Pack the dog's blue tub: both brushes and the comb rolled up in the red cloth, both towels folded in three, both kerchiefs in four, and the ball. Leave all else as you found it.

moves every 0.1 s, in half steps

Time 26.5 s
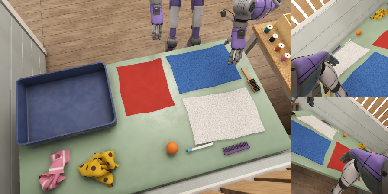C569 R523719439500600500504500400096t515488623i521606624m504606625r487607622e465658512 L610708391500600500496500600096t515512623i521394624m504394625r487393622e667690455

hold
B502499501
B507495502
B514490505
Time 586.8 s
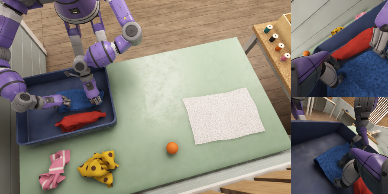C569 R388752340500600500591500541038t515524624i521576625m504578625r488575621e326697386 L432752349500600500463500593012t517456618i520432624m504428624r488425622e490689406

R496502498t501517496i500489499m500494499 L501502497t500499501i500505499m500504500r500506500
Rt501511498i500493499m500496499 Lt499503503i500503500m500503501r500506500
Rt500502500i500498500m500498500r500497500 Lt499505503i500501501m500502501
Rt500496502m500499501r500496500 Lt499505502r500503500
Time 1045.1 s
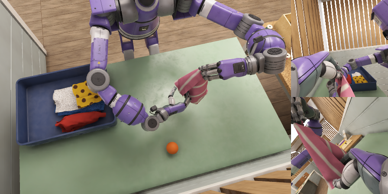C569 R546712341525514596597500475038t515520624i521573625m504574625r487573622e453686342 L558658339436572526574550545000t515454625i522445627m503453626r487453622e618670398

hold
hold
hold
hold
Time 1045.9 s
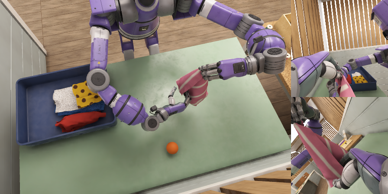C569 R546712341525514596597500475038t515520624i521573625m504574625r487573622e453686342 L558658339436572526574550545000t515454625i522445627m503453626r487453622e618670398

hold
hold
hold
hold
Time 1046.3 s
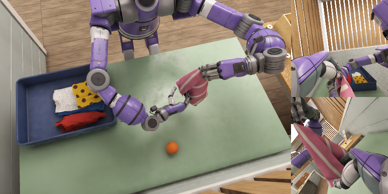C569 R546712341525514596597500475038t515520624i521573625m504574625r487573622e453686342 L558658339436572526574550545000t515454625i522445627m503453626r487453622e618670398

hold
hold
hold
hold
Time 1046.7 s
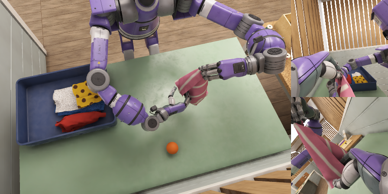C569 R546712341525514596597500475038t515520624i521573625m504574625r487573622e453686342 L558658339436572526574550545000t515454625i522445627m503453626r487453622e618670398

hold
hold
hold
hold
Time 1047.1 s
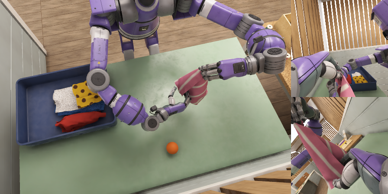C569 R546712341525514596597500475038t515520624i521573625m504573625r487573622e453686342 L558658339436572526574550545000t515454625i522445627m503453626r487453622e618670398

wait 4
Rt500502500i500499500m500498500r500498500
Rt500505500i500497500m500496500r500495500
R501500497t500505500m500496500r500495500
Rt500505500i500497500m500496500r500495500
Rt500504500i500497500m500496500r500495500
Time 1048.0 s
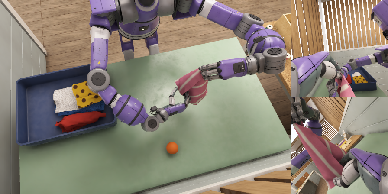C569 R546712341525514596597500475027t515526624i521569625m504568625r487567622e454686342 L558658339436572526574550545000t515454625i522445627m503453626r487453622e618670398

Rt500504500i500497500m500496500r500495500
Rt500504500i500497500m500496500r500495500
Rt500504500i500497500m500496500r500495500
Rt499504500i500497500m500496500r500495500
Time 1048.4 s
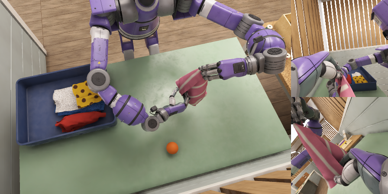C569 R546712341525514596597500475018t516531624i521565625m504563625r487561622e454686342 L558658339436572526574550545000t515454625i522445627m503453626r487453622e618670398

Rt499504500i500497500m500496500r500495500
Rt500504500i500497500m500496500r500495500
Rt500505500i500497500m500496500r500495500
Rt500505500i500496500m500496500r500494500
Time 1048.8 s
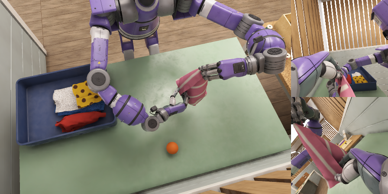C569 R546712341525514596597500475008t515536625i521561625m504558625r487554622e454686342 L558658339436572526574550545000t515454625i522445627m503453626r487453622e618670398

Rt500505500m500496500
Rt500505500i500496500m500495500
Rt500505500i500496500m500495500r500495500
Rt500506500i500496500m500495500
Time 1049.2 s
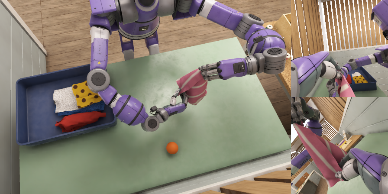C569 R546712341525514596597500475000t515542625i521557625m504553625r487549622e454686342 L558658339436572526574550545000t515454625i522445627m503453626r487453622e618670398

Ri500496500m500495500
Rt500505499i500495500m500494500
Ri500494500
Rt500502499i500493499
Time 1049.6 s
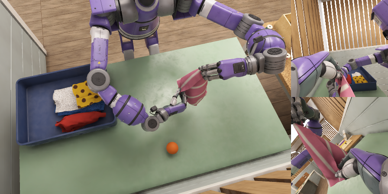C569 R546712341525514596597500475000t515542626i521555627m503549627r487547622e454686342 L558658339436572526574550545000t515454625i522445627m503453626r487453622e618670398

Ri500492498
Rt500511496i500492497m501495497
Rt501521492i499488495m501493496
Rt502529488i498484493m501491495
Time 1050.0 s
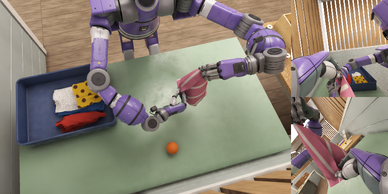C569 R546712341525514596597500475000t516542625i522553626m503547626r487547622e454686342 L558658339436572526574550545000t515454625i522445627m503453626r487453622e618670398

Rt502528488i498484493
R502500499
Rm502494496
Rm502495497
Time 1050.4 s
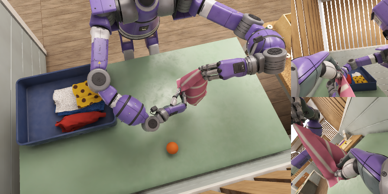C569 R546712341525514596597500475000t518543625i525552626m503544624r487547622e454686342 L558658339436572526574550545000t515454625i522445627m503453626r487453622e618670398

R502500499i494485493
hold
Ri496484493
R501502497i500483493
